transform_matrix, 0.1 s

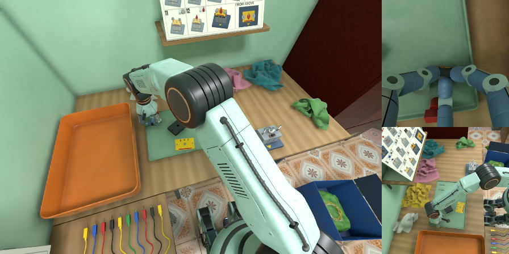R 521 308 24, -1 0 -100, 63 78 -1, 9, tips 0 -16 146, 12 8 147, -5 3 145. Base. Camera 47 197 633, 55 -10 -83, -18 -98 0
matrix: -0.777 0.629 -0.009 0.521 0.630 0.777 -0.005 0.308 0.004 -0.009 -1.000 0.024; gripper: 0.009; thumb: 0.000 -0.016 0.146; index: 0.012 0.008 0.147; middle: -0.005 0.003 0.145
base: 0.000 0.000 0.000

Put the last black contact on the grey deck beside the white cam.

matrix: -0.780 0.626 -0.013 0.520 0.626 0.780 -0.003 0.301 0.008 -0.010 -1.000 0.046; gripper: 0.000; thumb: 0.000 -0.013 0.145; index: 0.010 0.005 0.146; middle: -0.004 0.002 0.145
